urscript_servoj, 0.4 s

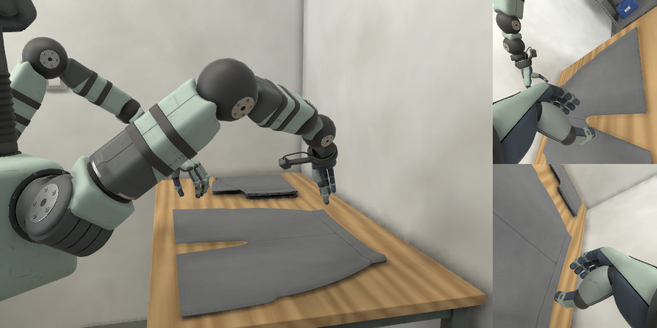R joints 143 34 15 80 12 -26 -67, 631 -328 152, 18 -15 -97, 83 55 7, 44, tips 13 11 104, 18 67 106, 3 68 105, -10 68 102. L joints 155 -10 9 105 -45 -16 -44, 454 -45 148, 13 -10 -99, -14 98 -11, 44, tips 12 -11 104, 18 -67 106, 4 -68 105, -10 -68 102. Torso joints 595. Base. Camera -196 -780 419, 75 63 -20, 64 -77 -1
servoj([2.4977, 0.5941, 0.2665, 1.4041, 0.2097, -0.4500, -1.1668]) # right
rq_move(116) # right
set_thumb([0.013, 0.011, 0.104]) # right
set_index([0.018, 0.067, 0.106]) # right
set_middle([0.003, 0.068, 0.105]) # right
set_ring([-0.010, 0.068, 0.102]) # right
servoj([2.7080, -0.1823, 0.1613, 1.8386, -0.7804, -0.2740, -0.7738]) # left
rq_move(116) # left
set_thumb([0.012, -0.011, 0.104]) # left
set_index([0.018, -0.067, 0.106]) # left
set_middle([0.004, -0.068, 0.105]) # left
set_ring([-0.010, -0.068, 0.102]) # left
set_torso([0.595])
set_base([0.000, 0.000, 0.0000])

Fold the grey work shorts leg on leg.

servoj([2.3888, 0.6416, 0.2296, 1.2787, 0.1087, -0.5052, -1.3017]) # right
rq_move(115) # right
set_thumb([0.012, 0.011, 0.104]) # right
set_middle([0.003, 0.067, 0.105]) # right
set_ring([-0.010, 0.069, 0.102]) # right
servoj([2.6398, -0.1759, 0.4832, 1.8898, -0.5429, -0.2173, -0.9717]) # left
rq_move(115) # left
set_middle([0.003, -0.067, 0.105]) # left
